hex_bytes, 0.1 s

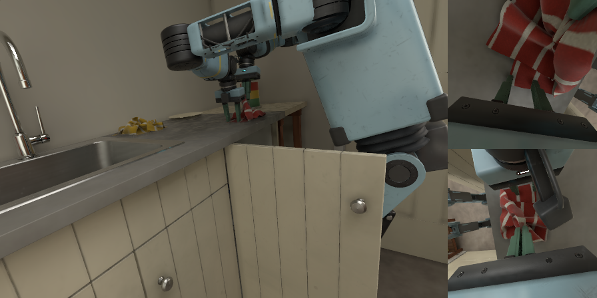R 92 62 1038, -11 97 -22, -88 1 47, 3. L 23 139 963, 5 99 12, 87 2 -49, 38. Base. Camera 1064, -3 26 96, 99 12 0

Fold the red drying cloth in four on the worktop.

8017FC801800800800F4F8037FE80C7F77FA7FFB47800800800
